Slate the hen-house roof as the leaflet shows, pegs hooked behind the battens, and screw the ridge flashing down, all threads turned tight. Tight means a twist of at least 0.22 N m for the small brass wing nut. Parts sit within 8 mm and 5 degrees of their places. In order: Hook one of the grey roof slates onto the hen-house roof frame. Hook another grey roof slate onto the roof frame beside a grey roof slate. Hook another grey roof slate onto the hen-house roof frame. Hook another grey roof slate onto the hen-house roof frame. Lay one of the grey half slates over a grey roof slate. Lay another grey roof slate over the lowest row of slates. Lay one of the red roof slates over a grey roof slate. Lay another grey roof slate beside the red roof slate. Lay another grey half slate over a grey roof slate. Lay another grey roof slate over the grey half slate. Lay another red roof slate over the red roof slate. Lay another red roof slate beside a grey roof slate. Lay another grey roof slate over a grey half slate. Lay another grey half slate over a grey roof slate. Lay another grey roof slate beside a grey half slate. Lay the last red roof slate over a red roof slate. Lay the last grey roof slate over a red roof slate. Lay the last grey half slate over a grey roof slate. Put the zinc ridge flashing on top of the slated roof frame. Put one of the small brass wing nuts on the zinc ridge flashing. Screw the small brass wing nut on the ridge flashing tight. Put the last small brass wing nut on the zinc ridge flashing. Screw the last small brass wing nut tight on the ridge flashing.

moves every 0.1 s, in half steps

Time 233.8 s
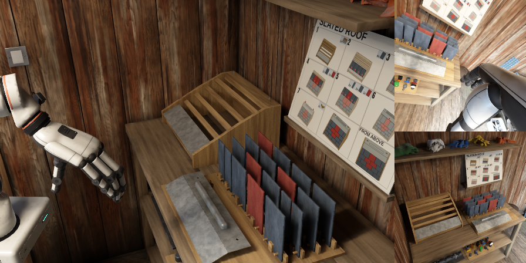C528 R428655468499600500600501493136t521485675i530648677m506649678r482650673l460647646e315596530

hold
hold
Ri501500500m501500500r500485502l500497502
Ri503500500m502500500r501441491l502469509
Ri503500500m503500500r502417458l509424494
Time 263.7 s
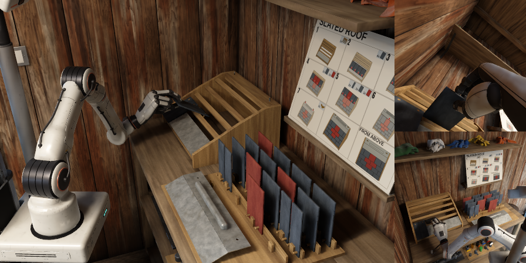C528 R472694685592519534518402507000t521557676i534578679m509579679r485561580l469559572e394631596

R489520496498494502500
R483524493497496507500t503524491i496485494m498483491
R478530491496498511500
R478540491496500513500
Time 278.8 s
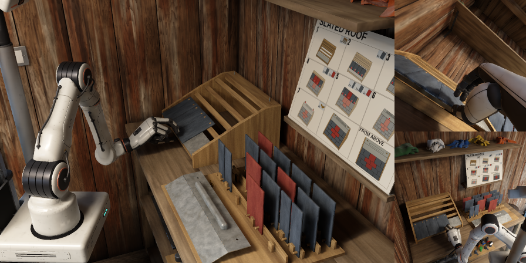C528 R466717655587541529538409516020t521545677i533587678m509586677r485558585l469557577e393625591

R482454475498502512500t499500500i501500500m500501500l502497505
R519436467497506521500t500502500r500500503l501499506
R550428458496506523500
R568426455497506521500r500500503
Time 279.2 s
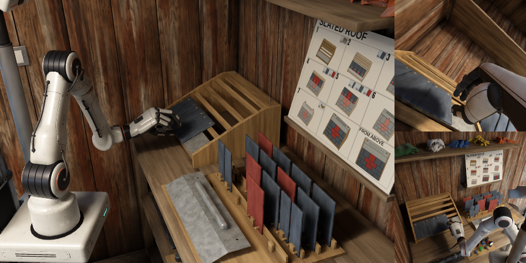C528 R472705647581554524551416516019t521546677i534587678m509587677r486558589l469555583e390610575

R580432453497506521500r500500503
R586440454497504521500r500500503
R590446453499504518500r500500503
R592450453499504518500
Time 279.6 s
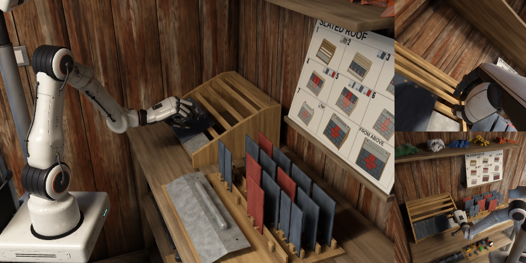C528 R490694637572566520564425516018t521547677i534587678m509587677r486558593l470555584e391601554

R593452451499502518500
R590454445499500516500
R587454439498500514500
R585456436496500515500
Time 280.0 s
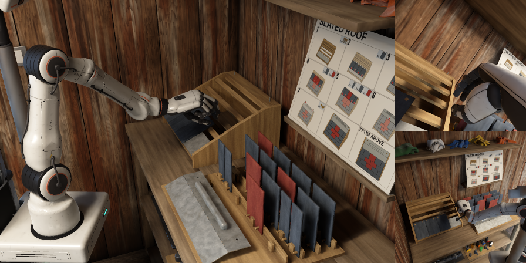C528 R509686625562576519574435518018t521547677i534587678m509587677r486558594l470555584e391597542

R582454430498500514500
R577458423498498514500
R572462416498498512500
R566468408498498512500
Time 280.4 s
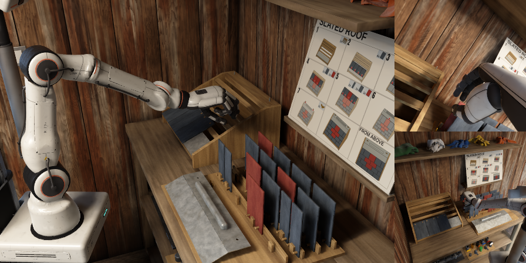C528 R525678609552583518581445521018t521547677i534587678m509587677r486558594l470555584e389596535

R557476404498498512500
R551482399496498513500
R544488398496498513500
R540490394496498513500
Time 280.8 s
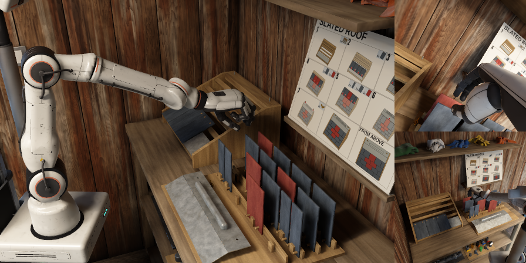C528 R535676587542589517586455524018t521547677i534587678m509587677r486558594l470555584e390596531

R535496393494500513500
R532498394494500515500
R530500394492500515500
R531500392490500516500
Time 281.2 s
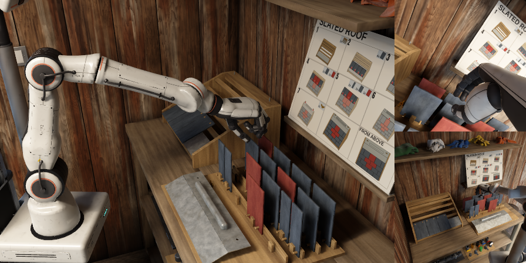C528 R542675564531594514590467527018t521547677i534587678m509587677r486558594l470555584e395597529

R530502394490500516500
R530502394491500518500
R530502394491500518500
R528508396489500518500
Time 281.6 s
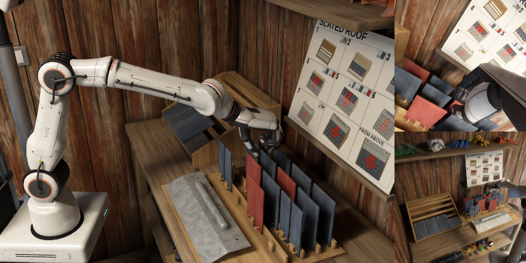C528 R548677540517598508594481529018t521547677i534587678m509587677r486558594l470555584e405599526

R525518403487498522500
R523528415488498524500
R514538449491498520500
R504542485494498511500
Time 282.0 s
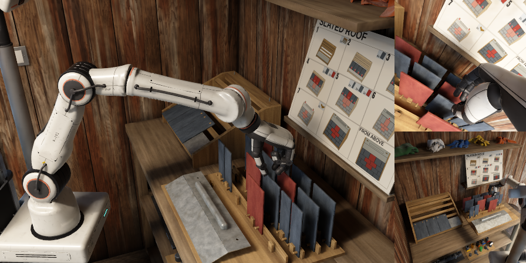C528 R552684525501600501595499532018t521547677i534587678m509587677r486558594l470555584e419605521

R498526502
hold
hold
R498498500500500500500
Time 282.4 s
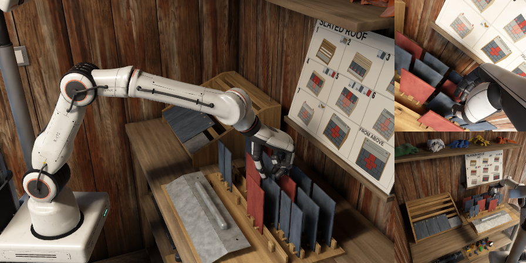C528 R551687525500600500595500532018t521547677i534587678m509587677r486558594l470555584e420606522

hold
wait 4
R496498501
hold
hold
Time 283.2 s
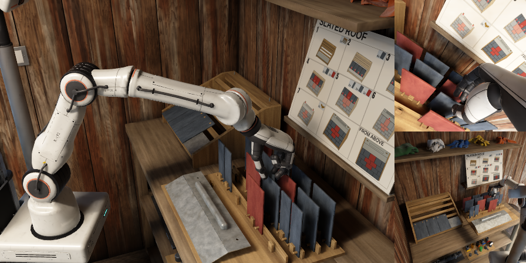C528 R551687526500600500595500532018t521547677i534587678m509587677r486558594l470555584e420606522

hold
R500518500
R500536500
R500542502
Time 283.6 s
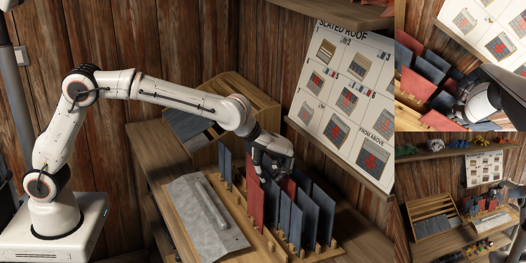C528 R552692526500600500595500532018t521547677i534587678m509587677r486558594l470555584e421606522

R500534500
R498520500
hold
hold
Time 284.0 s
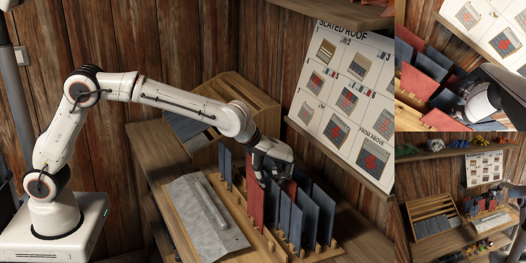C528 R552696526500600500595500532018t521547677i534587678m509587677r486558594l470555584e422607521

Rt500503500i500498500m500498500
Rt500505500i500496500m500496500
Rt500505500i500496500
Rt500505500i500496500m500496500
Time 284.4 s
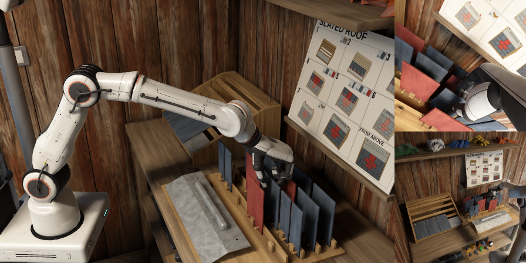C528 R552696526500600500595500532010t521552677i534583678m509583677r486558594l470555584e422607521

Rt500505500i500496500m500496500
Rt500505500i500495500m500496500
Rt500505500i500495500m500496500
Rt500502499i499500500m500499500
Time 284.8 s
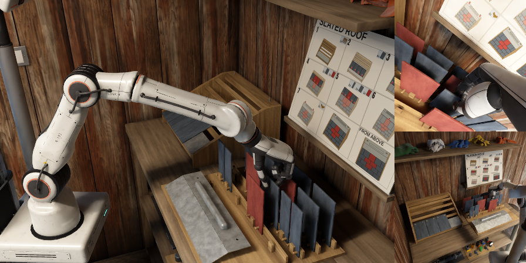C528 R552696526500600500595500532003t521555678i535579678m509579678r486558594l470555584e422607521

Rt501511496i498496498m500496498r500500498l501501499
Rt502521491i497491496m499492495r500500496l501501496
R500494500t503527489i497487495m499488494r500500496
R498466498r500500496l501501496
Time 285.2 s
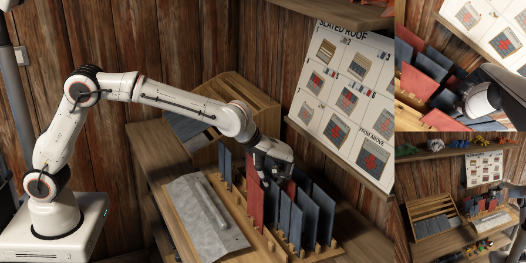C528 R552695526500600500595500532000t521557676i533579678m509579677r486558590l470556581e422607521

R498432498r500500496l501501497
R494408499503504493500r500501496l501501497
R490400500504506487500r500501496l500501497
R480394501502508477500
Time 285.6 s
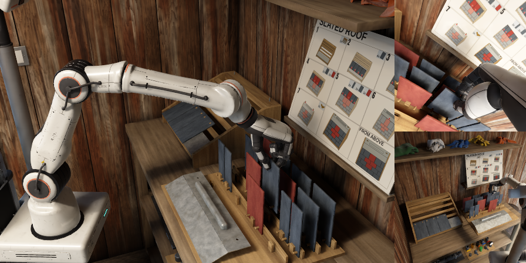C528 R551676526507600502595493529000t521557676i533579678m509579677r486558585l470558576e416604522

R470392505499508470500m499488494r500501496l500501497
R459394509497506468500
R454400514495504468500r500501496l500501497
R447406521493502467500
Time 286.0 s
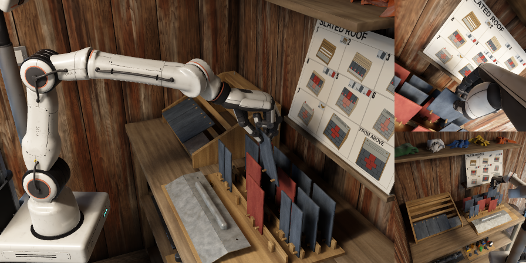C528 R544653529532595498592470526000t521557676i533579678m509579677r486559581l469559573e394597525

R442418530493502467500r499502498
R436442545497502466500
R435466563503502467500
R442492578507502470500
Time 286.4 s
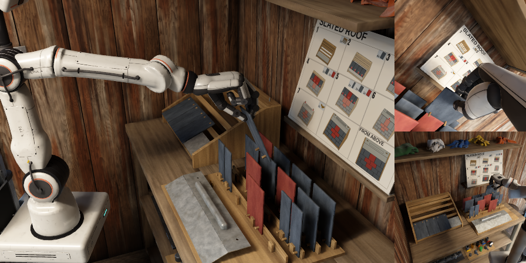C528 R532642540555583496581447524000t521558676i533579678m509579677r485561580l469559572e370595527

R450510589510500474500
R456518594511496478500t502524491i498487495
R459518596511496480500
R455518596513496482500
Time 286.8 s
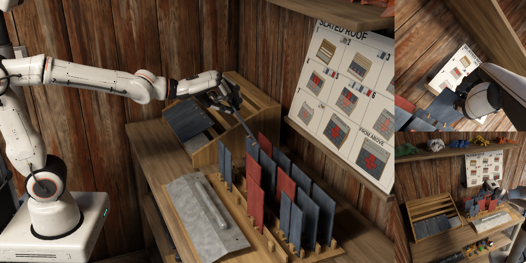C528 R523646561569572502570432520000t521558676i533579678m509579678r485561580l469559572e359597522

R451518597514498484500
R448520593512498486500
R446524590512498486500
R443530588512498486500
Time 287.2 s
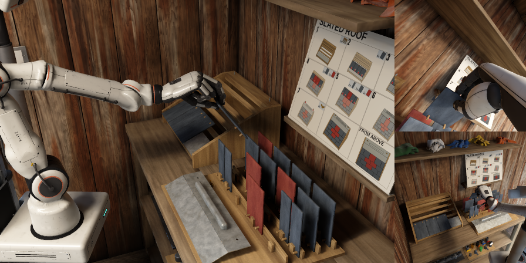C528 R511651581577563509562422514000t521558676i533579678m509579678r485561580l469559572e360597516

R446534590512498486500
R452536591510498484500
R456538592510496484500
R460540593509492482500
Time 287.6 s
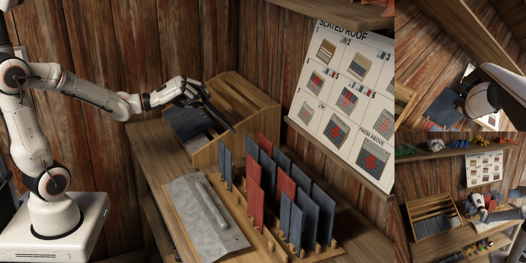C528 R500659601584552514551415508000t521558676i533579678m509580678r485561580l469559572e371596520

R463540595509490480500
R462544591509488480500
R455548588509486480500
R454550578507486479500t502523491m499486493
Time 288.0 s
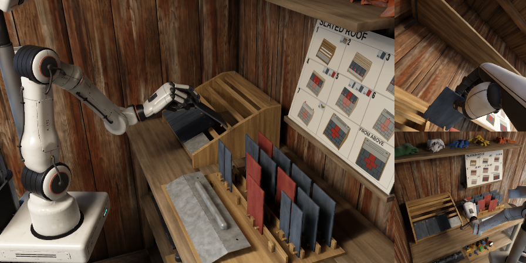C528 R491668621589538524537408507000t521558676i534579678m509580678r485561580l469559572e385596538

R454554568506486477500
R464558552504488475500
R478560540504490475500
R500558524503492481500
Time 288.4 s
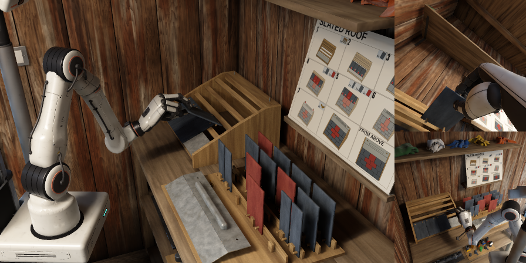C528 R484679632592521532520402507000t521558676i534579678m509580678r485561580l469559572e396604562

R516554512
R517534503
hold
hold
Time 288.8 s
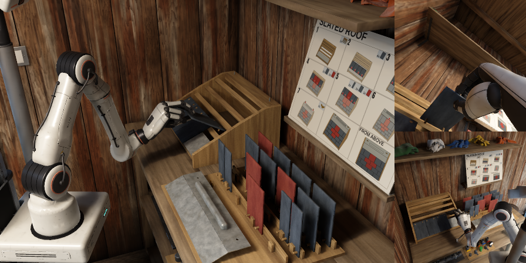C528 R486686634592520533519402506000t521558676i534579678m509580678r485561580l469559572e403611570

hold
R500498498500500498500
hold
R506504499
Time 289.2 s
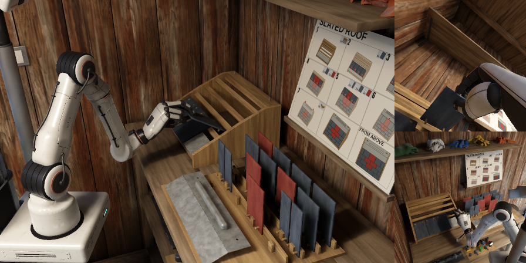C528 R487686634592519533518402507000t521558676i534579678m509580678r485561580l469559572e403611570

R516516499
R520526499502502498500t502522492m499485492
R514526498
R506520499
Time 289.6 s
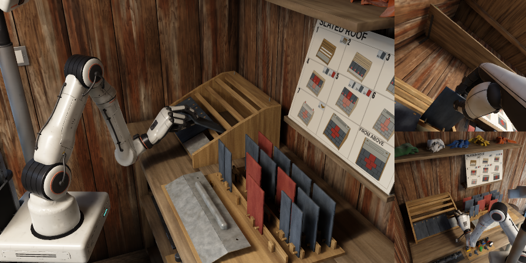C528 R490691634593519532518402506000t521558676i534579678m510580678r485561580l469559572e407615574

R500514498
R498514498
R498514498
R495518497500500502500
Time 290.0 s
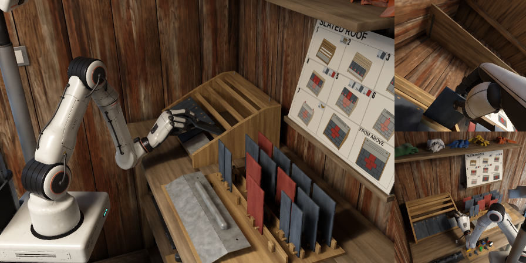C528 R490695634593519532518402506000t521558676i534579678m510580678r485561580l469559572e409618577

R487522494499500504500
R480526491497500507500
R478534491496500511500
R480540491496500513500
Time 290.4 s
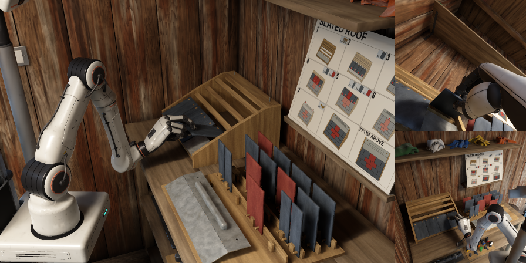C528 R486703632591526532525403509000t521556676i533578678m510578677r485561580l469559572e408619579

R483542493496500513500
R489532494496500511500t502525490i498490496
R495514497
hold
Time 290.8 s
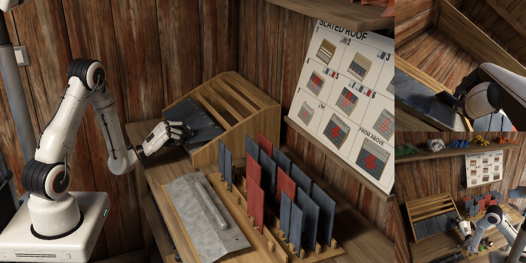C528 R484709632590531531530405510001t521555677i533577677m510577676r485561580l469559572e407620581

R497500496500500502500
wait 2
R504510499496500511500t501515495i499495498m499494497
R506520501495500517500t500501500i500499500m500499500
R504526499496500513500t500501500i500501500m500501500
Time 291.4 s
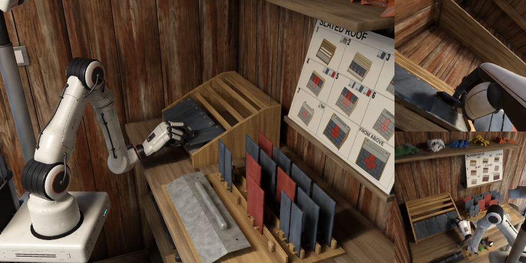C528 R485711632588537530535407512005t521551678i533577677m509578676r485561580l469559572e406619580

R502530500497500509500t500501499i500502500m500501500
R493524495t500503498i500503500m500502500
R482522491499500504500t500501499i500502500m500501500
R474520488t500494500i500505500m500504500r500498503l500499502
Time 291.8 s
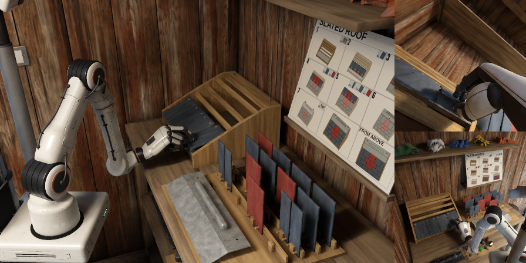C528 R483716631587539530537408512010t521552677i534583678m510584677r485561580l469559572e406621582

R469518487t500492500i500505500m499503500r500499505l500499505
R461506484t500490500i499505499m499503500r500499505l501496506
R454490481499500504500m499501500r500498509l501498507
R466474489498502512500t500499500i500499500m500499500l500500504
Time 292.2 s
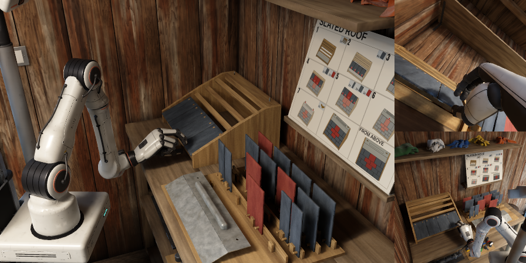C528 R475717628586541530539409513023t521544676i533589677m509588678r486558587l469556579e402620583

R484468501497506521500t500502500r500499507l500501504
R498460511498506527500t500503500r500500503
R508456515499504529500r500500502l501499503
R522454511496500527500l501499501
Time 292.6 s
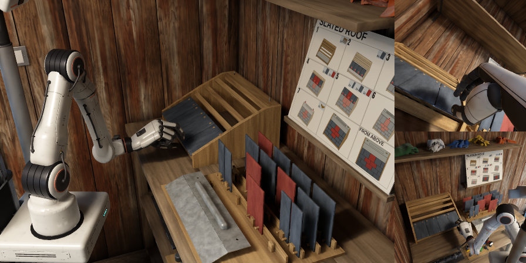C528 R474711630579556526555417512019t521546676i534587678m509587677r486557593l469556583e393607568

R533458503496498527500l501499501
R542462495496494527500
R547464490496492523500
R552462484497490521500
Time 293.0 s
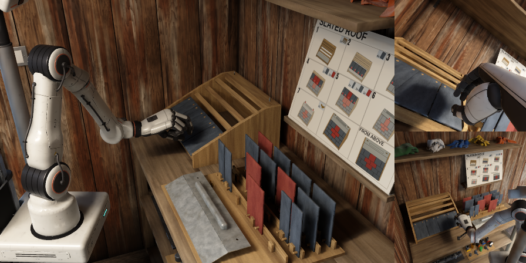C528 R482704630565571526569430517019t521546676i534587678m509587677r486557594l470555584e390599549

R553462479497488521500
R552458473497488519500
R550458470499488518500
R546458468499488518500
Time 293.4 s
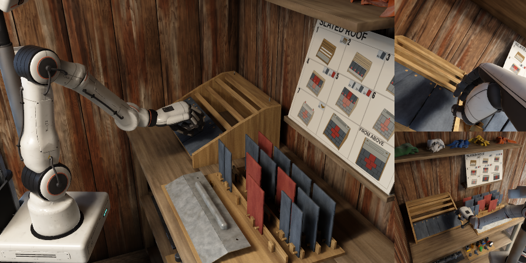C528 R492697626551581529577442526019t521546676i534587678m509587677r486557594l470555584e386596536

R544456469499488518500
R541456467499490518500
R539458465499492520500
R540458461495494521500
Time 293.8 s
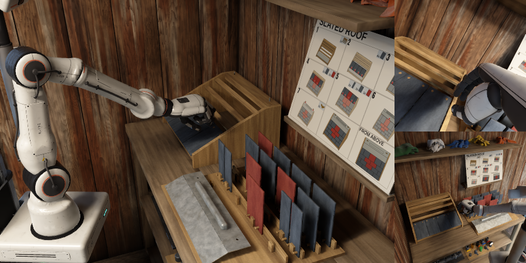C528 R500689620535588532583455533019t521546676i534587678m509587677r486557594l470555584e382595530

R543462453491496522500
R543468440489498520500
R543476426485504519500
R541482414479508520500
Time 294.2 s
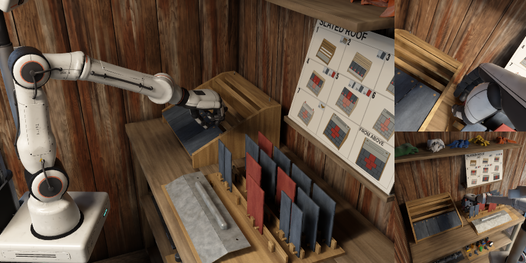C528 R509682607519595524588472538019t521546676i534587678m509587677r486557594l470555584e383595530

R538486411475510520500
R532494422475512520500
R525504439475512520500
R515520465480508515500
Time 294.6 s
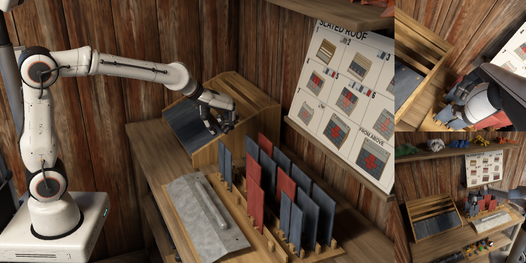C528 R515682589504600506594494534019t521546676i534587678m509587677r486557594l470555584e390596531

R505534491487504510500
R498528502
R496510503
hold
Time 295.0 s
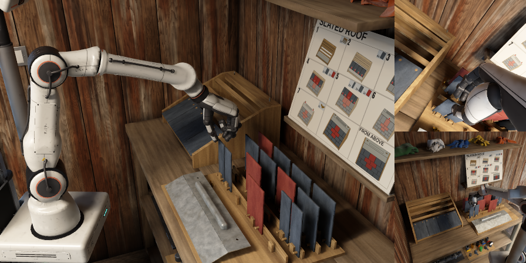C528 R516687588500600501595500532019t521546676i534587678m509587677r486557594l470555584e394597533

R498498498
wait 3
R497498496
hold
hold
R499518496
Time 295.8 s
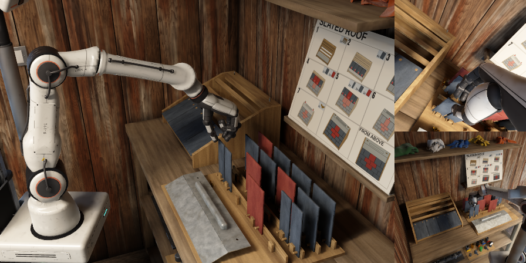C528 R516687588500600500595500532019t521546676i534587678m509587677r486557594l470555584e394597533

R499536496
R499540496
R499530496
R497518496500500500500
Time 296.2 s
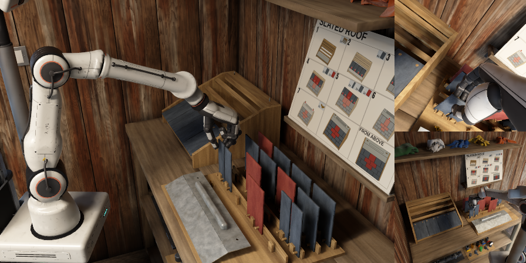C528 R516695587500600500595500532019t521546676i534587678m509587677r486557594l470555584e396597534

hold
R498498498
hold
Rt500502500i500498500m500498500
Rt500504500i500496500m500496500
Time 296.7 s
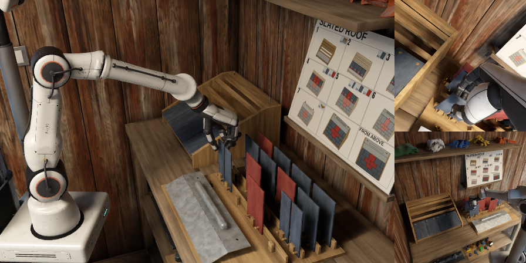C528 R516696587500600500595500532017t521547676i534585678m509585678r486557594l470555584e396597534

Ri500496500m500496500
Rt500504500i500496500m500496500
Rt500504500i500496500m500496500
Ri500496500m500496500
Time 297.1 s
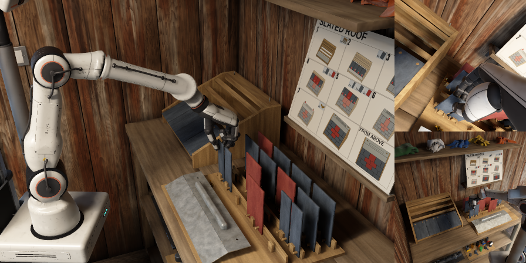C528 R516696587500600500595500532006t522553676i534580678m509580678r486557594l470555584e396597534

Rt500504500i500495500m500496500
Rt500504500i500495500m500495500
Rt499500500i500499500m499500500
Rt501510497i499496498m499496498r500500498l501500499
Rt502521492i498492496m499492495r500500496l501501496
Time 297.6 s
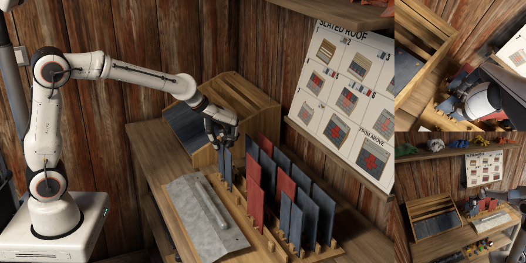C528 R516695587500600500595500532003t521553677i534577678m509578678r486557593l470555584e396597534

Rt503527489i497488495m499488494r500500496
R498492498r500500496l501501496
R498464498i497487495m499487494r500500496l501501497
R498432498r500501496l501501497
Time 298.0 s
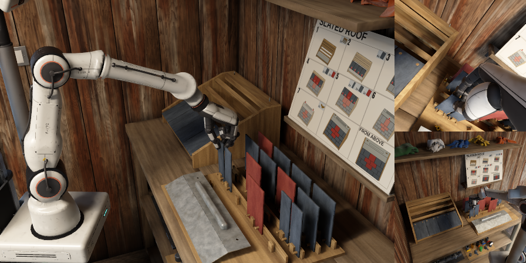C528 R516693588500600500595500532000t521556676i533577678m508577677r486557588l470557579e395597534

R496406499503498493500r500501496l500501497
R490396504508494489500
R479400522515490481500m500488494r500501496l500501497
R469412546521488478500
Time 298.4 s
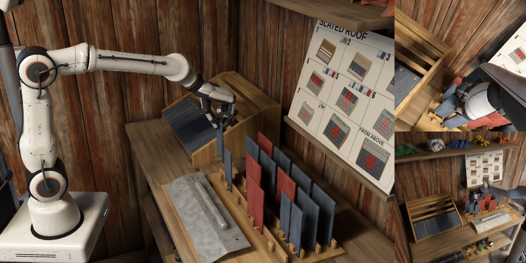C528 R515672590509599507593489536000t522556676i534577678m508577678r486558584l470558575e386595530

R464428565523488478500r500501497l500501497
R464442577523488478500r499501497
R465456587523486478500
R468466592523486478500r499502499
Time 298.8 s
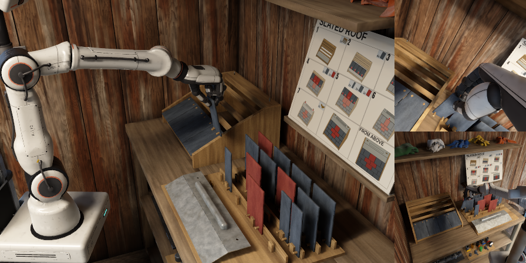C528 R508659608524594524585467542000t522556676i534577678m509577678r486559580l469559573e376595526

R473480596523488478500
R476488601523490478500
R476494603521492478500
R474496605521494476500
